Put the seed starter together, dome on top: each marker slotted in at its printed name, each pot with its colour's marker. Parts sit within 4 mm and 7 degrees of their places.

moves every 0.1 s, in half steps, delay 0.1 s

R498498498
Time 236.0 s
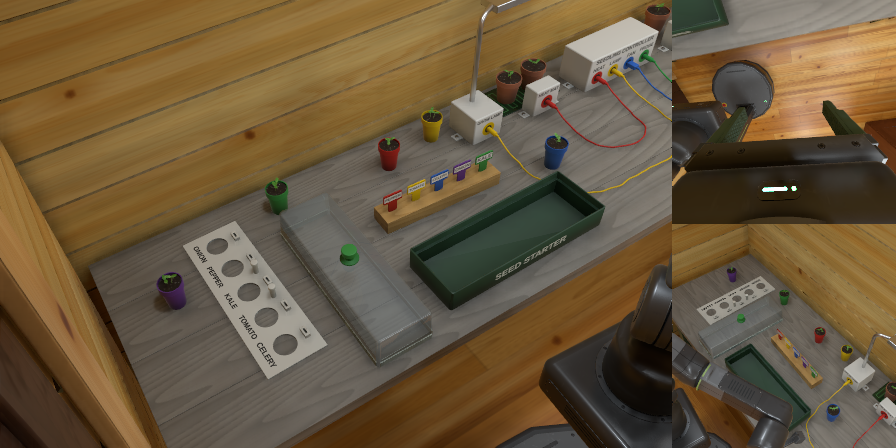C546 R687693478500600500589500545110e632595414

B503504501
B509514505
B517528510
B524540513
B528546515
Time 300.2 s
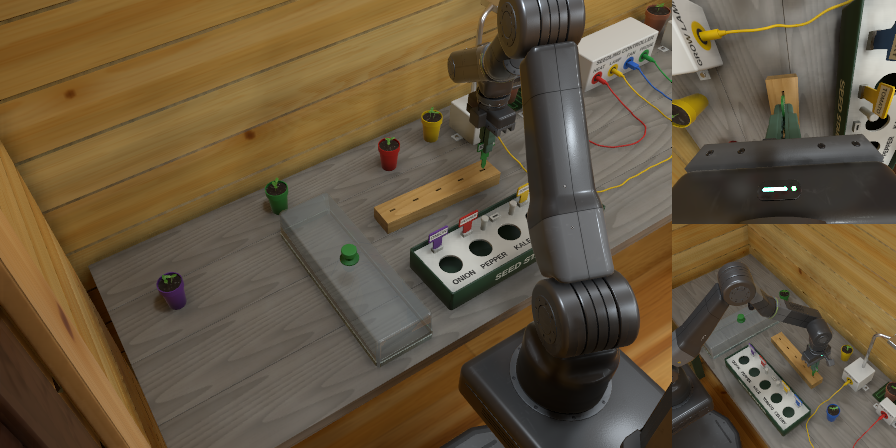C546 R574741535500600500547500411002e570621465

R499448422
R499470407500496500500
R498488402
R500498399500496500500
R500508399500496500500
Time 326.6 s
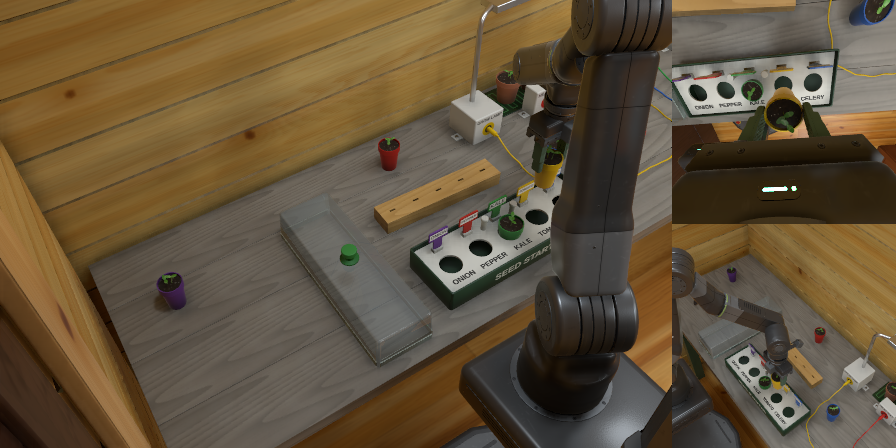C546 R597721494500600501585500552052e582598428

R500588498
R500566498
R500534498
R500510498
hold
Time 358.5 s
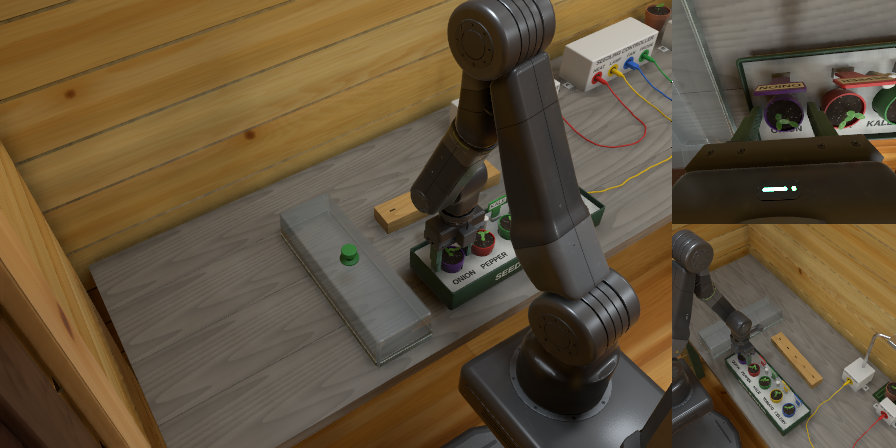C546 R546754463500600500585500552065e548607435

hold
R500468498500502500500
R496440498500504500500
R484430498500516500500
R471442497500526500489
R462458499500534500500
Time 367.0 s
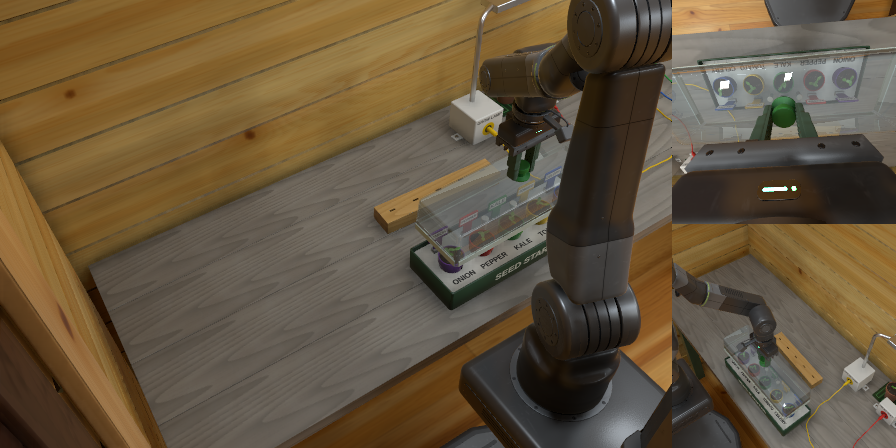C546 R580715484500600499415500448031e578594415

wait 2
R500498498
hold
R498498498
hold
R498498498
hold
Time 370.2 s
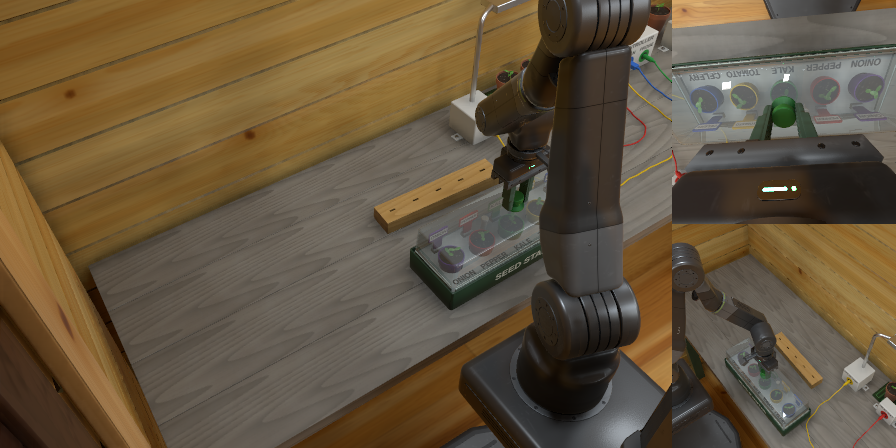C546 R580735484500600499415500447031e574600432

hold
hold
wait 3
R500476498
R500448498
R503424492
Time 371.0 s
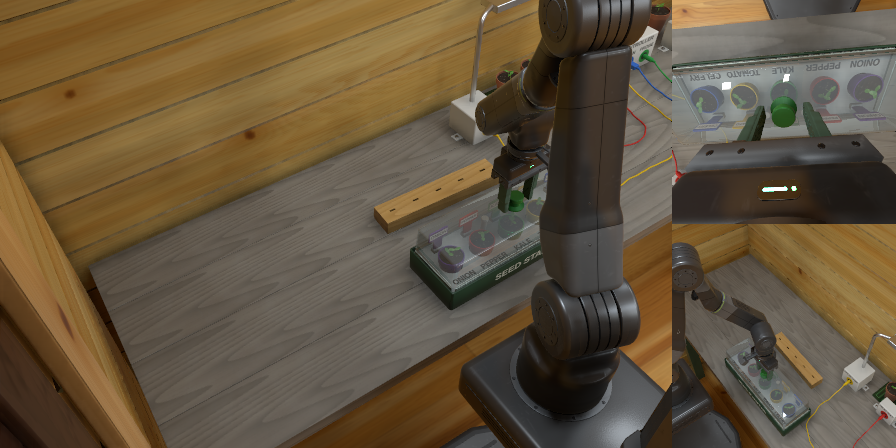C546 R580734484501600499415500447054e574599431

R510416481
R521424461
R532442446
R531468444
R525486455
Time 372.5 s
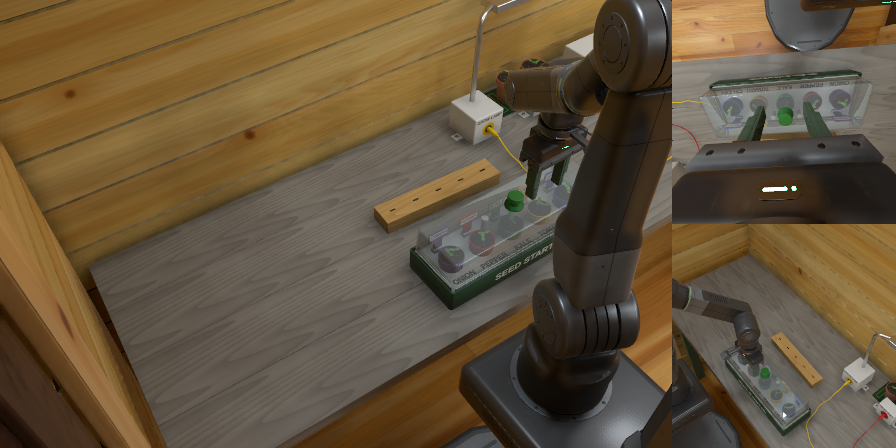C546 R588713471500600499415500447054e581592403

hold
hold
hold
hold
hold
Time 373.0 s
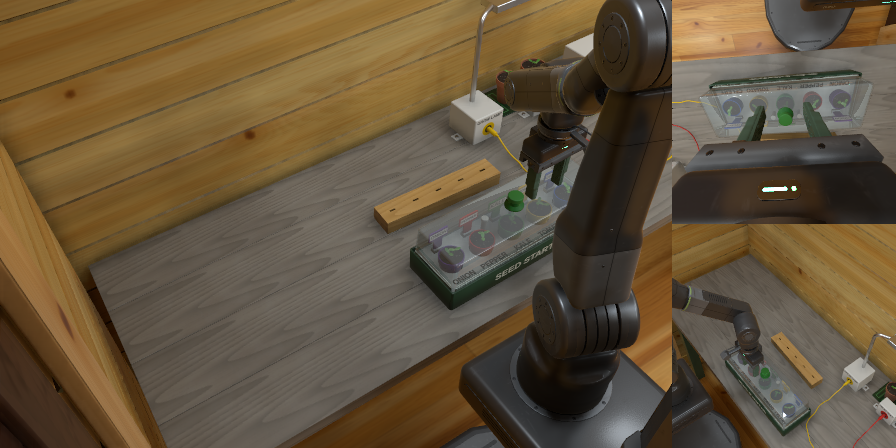C546 R588713471500600499415500447054e581592403

done
